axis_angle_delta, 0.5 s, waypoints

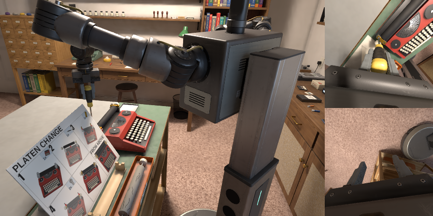R 468 -495 1021, 0 0 -100, -94 34 0, 68. L 505 376 1080, 0 0 -100, -35 -94 0, 29. Base. Camera -406 723 1472, 68 -59 -44, -65 -76 2

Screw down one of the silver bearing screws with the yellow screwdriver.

right position: 0.0 0.0 0.0; rotation: 0.67 0.74 -0.01 0.1
left position: 0.0 0.0 -0.5; rotation: 0.00 0.00 -1.00 42.3; gripper: 0.0
base: 0.0 0.0 0.0
